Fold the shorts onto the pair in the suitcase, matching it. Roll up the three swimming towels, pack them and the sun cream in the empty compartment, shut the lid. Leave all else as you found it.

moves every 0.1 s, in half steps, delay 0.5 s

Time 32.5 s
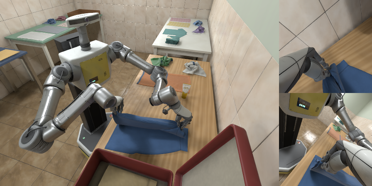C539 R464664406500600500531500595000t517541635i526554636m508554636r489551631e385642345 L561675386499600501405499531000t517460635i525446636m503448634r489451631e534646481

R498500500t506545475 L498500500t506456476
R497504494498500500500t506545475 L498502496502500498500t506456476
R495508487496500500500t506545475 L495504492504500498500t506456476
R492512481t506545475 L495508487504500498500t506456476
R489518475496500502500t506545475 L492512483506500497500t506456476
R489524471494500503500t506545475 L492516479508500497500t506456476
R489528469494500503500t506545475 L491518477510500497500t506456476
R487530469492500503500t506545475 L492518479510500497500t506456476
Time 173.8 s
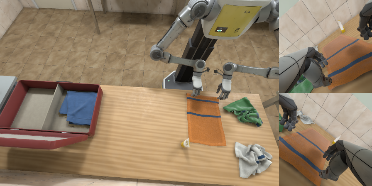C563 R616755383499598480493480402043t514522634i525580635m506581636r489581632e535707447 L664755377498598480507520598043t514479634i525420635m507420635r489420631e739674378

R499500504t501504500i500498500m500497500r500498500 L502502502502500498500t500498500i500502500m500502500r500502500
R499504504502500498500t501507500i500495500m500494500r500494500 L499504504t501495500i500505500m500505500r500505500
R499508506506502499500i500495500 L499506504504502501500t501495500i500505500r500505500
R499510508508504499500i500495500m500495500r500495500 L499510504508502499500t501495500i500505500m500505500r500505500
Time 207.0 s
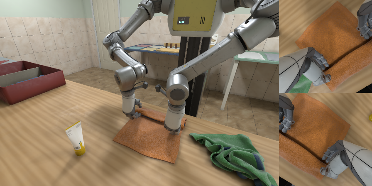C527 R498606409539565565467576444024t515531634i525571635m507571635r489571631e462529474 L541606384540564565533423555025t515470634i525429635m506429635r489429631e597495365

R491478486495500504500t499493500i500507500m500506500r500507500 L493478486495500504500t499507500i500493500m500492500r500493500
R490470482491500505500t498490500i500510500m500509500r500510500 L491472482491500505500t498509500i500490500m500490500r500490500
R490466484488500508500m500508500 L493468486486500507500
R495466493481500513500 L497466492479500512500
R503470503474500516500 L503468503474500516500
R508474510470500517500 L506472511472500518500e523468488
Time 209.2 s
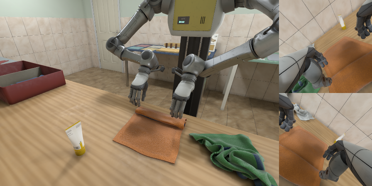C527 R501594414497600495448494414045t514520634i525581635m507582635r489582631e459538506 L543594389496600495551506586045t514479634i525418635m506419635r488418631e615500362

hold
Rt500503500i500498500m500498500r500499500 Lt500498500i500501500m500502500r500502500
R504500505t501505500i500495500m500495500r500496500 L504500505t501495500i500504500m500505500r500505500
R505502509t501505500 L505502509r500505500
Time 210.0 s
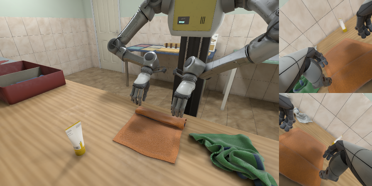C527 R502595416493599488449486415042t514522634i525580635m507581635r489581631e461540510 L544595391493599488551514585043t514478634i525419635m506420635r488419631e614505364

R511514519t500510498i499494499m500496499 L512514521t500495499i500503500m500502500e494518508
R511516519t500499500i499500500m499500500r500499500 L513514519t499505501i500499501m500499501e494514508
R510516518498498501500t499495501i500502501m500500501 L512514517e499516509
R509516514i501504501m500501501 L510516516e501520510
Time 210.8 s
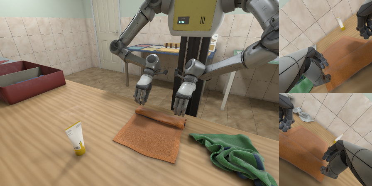C527 R506600422493599487450485415026t516532633i524573635m506575635r489576631e463543515 L549600398493599487550515585029t515471634i525425635m506426635r489424631e614511367

R503518503 L504518505
R503518501 L503518503
R501520502 L503520501
R501520502e501500496 L500520500498498501500
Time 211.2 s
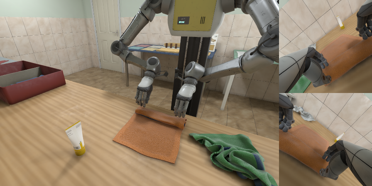C527 R508604425492599487451485414033t515526634i525575635m506575635r489576631e465544517 L550604400492599486549516586033t515474634i525425636m506425636r489424631e616517370

R503518501 L501518502
R501514502 L503516501500500500500
R501510502 L503512501
R501508502 L503508501
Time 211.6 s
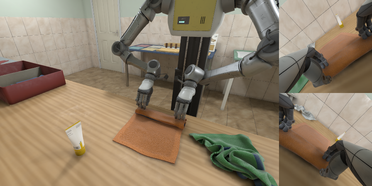C527 R508608425491599486451484414033t515526634i525576635m506575635r489576631e466545518 L551608401492599486549516586033t515474634i525425636m506425636r489424631e618521372

R501506502 L501506502
hold
hold
R499502498t501503500i500498500m500499500r500498500 L500504500t500499500i500502500m500502500r500502500
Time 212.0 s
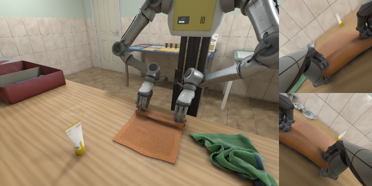C527 R508612425491599486451484414033t515526634i525576635m506575635r489576631e467546518 L551612401492599486548517586033t515474634i525425636m506425635r489424631e618524374

R497502497t501506500i500495500m500495500r500495500 L499502496t501496500i500505500m500505500r500505500
R497502497t501506500r500495500 L496502495i500505500r500505500
R497502497t501505500i500495500m500496501r500495500 L497502497t501496500i500505500m500504500r500505500
R497502497t501504500i500495500m500496500r500495500 L499502496t501497500i500505500m500504500r500505500
R497502497t501504500i500495500m500496500r500495500 L499502496t501497501i500505500m500504501r500505500e494492496
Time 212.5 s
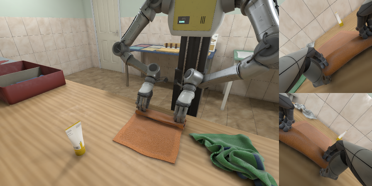C527 R508613425491599486452483414033t515526634i525575635m506575635r489576631e467546518 L551613401492599485548517586033t515474634i525424636m506425635r489424631e618525374

R497502497t501505500i500495500m500496500r500495500 L499502496t501497501i500506500m500504501r500505500
R497502497t501506500i500495500m500496501r500495500 L499502496t501496500i500506500m500504500r500505500
R497502497t501506500i500495500m500496501r500495500 L499502496t501494500i500506500m500505500r500505500
R496502495t501503499i499494500m500495500r500494500 L499504496t501494499i500506499m500504500r500505500
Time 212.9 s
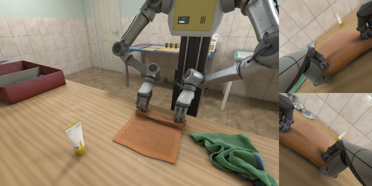C527 R507612424491599486452483414022t516532634i525570635m506570635r489571631e467546517 L550613400492599485548517586025t515470634i524429635m506430635r489429631e618524374

Ri499494500m500494500r500494500 L499504496t501494499i500507499m500504500r500506500
Ri500494500m500495500r500494500 Lt501495500i500507500m500504501r500506500
R500504500i500493499m500494500r500494500 Li500506500m500504501r500506500
Ri500492499m500494499r500494499 Lt501494500i500507499m500504500r500506499
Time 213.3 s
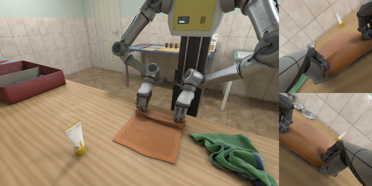C527 R507612423491599486452483414016t516534635i525566636m507566635r489565632e467545517 L549612399491599485548517586017t516468635i524434636m506434635r489434631e617523373

R501504502t501511497i499493497m500497498 Lt501492500i500504499m500506500r500506499
Rt503528490i496485493m499492495 Lt501496499
Rt505542481i494478488m499487493 Lt502487496i498508497m500503498
Rt506543478i495477487m499486494 Lt504469488i496518492m500508495
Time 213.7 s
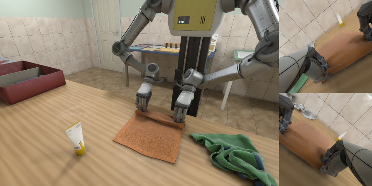C527 R506612422491599486452483414011t516534635i525560636m507561636r489558632e466545516 L549612398492599485548517586007t516463635i525441636m506440635r489441632e617522373

Rt505540479m499487494r500499500 Lt506455478i493526487m499512493
Rt505539478m499486493 L501504502t507452474i491526486m499513493
Rt505539478i494475487 Lt507453474i490524487
Rt505539478m499485493 Lt507454475i491525487
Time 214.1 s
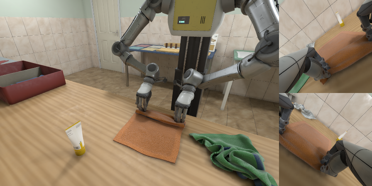C527 R506612422491599486452483414003t516537634i525554636m507559635r489553631e466545516 L549612398492599485548517586003t516462636i525443636m506443637r488447632e617522373

Rt505539478 Lt507454474
Rt505540478i493475487 Lt507455474i491526486
R505502509503500497500t505540478m498485493 L506500506504500499500t507454474
R510498518505500496500t505540478 L512496517505500496500t507454474
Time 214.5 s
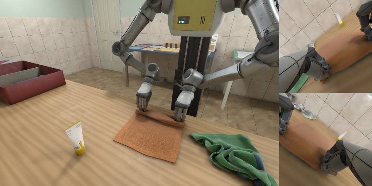C527 R506612422491599486452484414000t517542633i524555636m507559636r489552631e466545516 L549612398492599485548517586000t517459635i527446636m506444635r488448631e617522373

R518492528509500495500t505540478i493475487m497484492e493496505 L518490528509500495500t507454474
R524486538513500493500t505540478e491494505 L523484536513500493500t507454474e504492494
R521480535516500492500t505539478 L523482534516500490500t507454474e503484490
R518480526519500489500t503530482m500494497 L516480526519500489500t507455474e504478488
R508482510523500488500t503529482i492473486 L507482513521500488500t506455474e504470482
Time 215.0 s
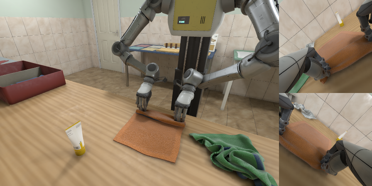C527 R506612422492599486451484414000t517542633i525554636m508558636r489552631e466545516 L549612398492599486549516586000t517459635i527446636m506444635r488448631e618522373

R499486496523500488500t503529483 L499486498523500486500t506455474e501462478
R493488486525500487500t503529482m500498499 L493488486524500485500t506455474e500456477
R490488482525500487500t503529482 L491490482525500487500t506455474e496454478
R490490482521500488500t503529482i492475487r500504500 L491490482521500488500t506455475
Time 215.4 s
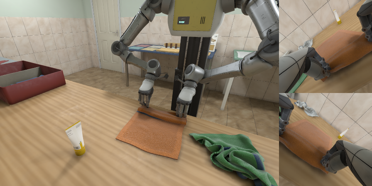C527 R510609430497600495451494413000t519552630i526556636m505545630r489551631e465544518 L553609405497600495549506587000t517458635i527446636m506444635r489449631e619521372

Rt506526484i493478488m500499499 L495494491t506455475
R499496498504500499500t504518489i494482491m500501501 L499496498504500499500t506455475
Rt502510494i496487494m500504502 L503498501t506455475
R503498501t500501498i497491497m500506503 Lt506455475
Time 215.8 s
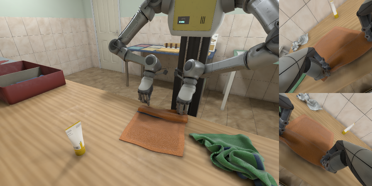C527 R511606430507599513451515414000t519552630i527556636m506545630r489551631e461541512 L554606406507599512549485586000t517458635i527445636m506444635r489449631e620513367

Rt499493501i498497499m500507504 Lt506455475
Rt498491502i499498500m500507504 Lt506455475
Ri499499500 L501502502498500501500t506455475
R501498502 L501506502496500501500t506455475
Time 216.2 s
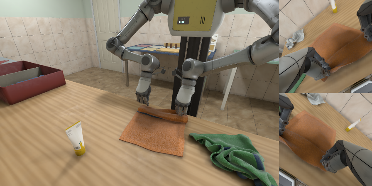C527 R509605428513597523452526416000t519553630i527557636m506545630r489555631e459538507 L552605404513597522548474584000t517458635i527445636m506444635r489449631e619508365

L502510499495500504500t506455475
Ri500499500 L502514499495500504500t506455475
Rt501506498i499496499m500498500 L502516499493500505500t506455475
Rt504521490i497487494m500494497 L500514500493500505500t506455475
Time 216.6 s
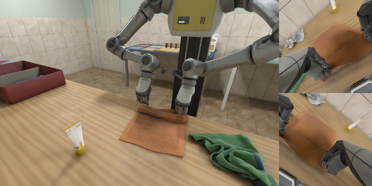C527 R510605428512597523452526416000t519549630i527557636m506549632r489555631e459538507 L553605404513597523548474584000t517458635i527445636m506444635r489449631e619508365

Rt507533481i495480489m499490494 L500512500495500504500t506455475
Rt506526486i495484492m500492495 L500508500496500501500t506455475
Rt503514492i497489495m501497498 L500504500t506455475
Rt501504497i502489497m501504502 Lt506455475
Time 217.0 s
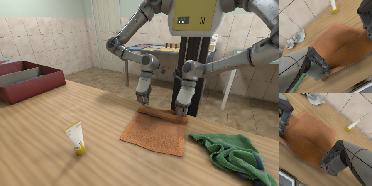C527 R509605428512597523452526416000t518544632i526555636m506553635r489555631e459538507 L552608404511597520548478585000t517458635i527445636m506444635r489449631e620510366

Rt499496500i504494499m501506504 Lt506455475
Rt498490502i499501500m500507504 Lt506455475
Rt498491502 Lt506456475i491526487m499512494
Rt497485503i501512502m501515504r499510502 Lt503473487i495511494m500500498r500489502
